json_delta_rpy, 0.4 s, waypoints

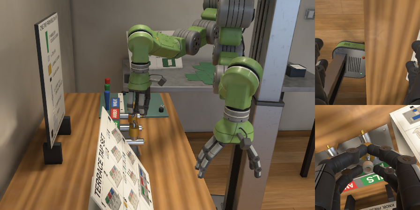R 380 307 203, -1 0 -100, 19 98 0, 0, tips 19 -6 146, 18 7 146, -18 16 147, -18 -15 147. L 115 596 188, 0 0 -100, 99 13 0, 126, tips 18 74 147, 18 -74 147, -18 -74 147, -18 74 147. Base. Camera 278 1280 648, 4 -92 -39, -100 -6 4

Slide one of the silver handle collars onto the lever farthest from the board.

{"right": {"position": {"x": 1.1, "y": -1.2, "z": -23.5}, "rotation": {"roll": 0.1, "pitch": 0.0, "yaw": 0.0}, "thumb": {"thumb_x": 0.0, "thumb_y": 2.0, "thumb_z": -0.8}, "index": {"index_x": 0.0, "index_y": -3.4, "index_z": -1.5}, "middle": {"middle_x": 0.0, "middle_y": -5.6, "middle_z": -1.6}, "ring": {"ring_x": 0.0, "ring_y": 5.1, "ring_z": -1.8}}, "left": {"position": {"x": 0.1, "y": 0.1, "z": 0.0}}, "base": {"forward": 0.1, "left": 0.1, "turn_left": 0.0}}
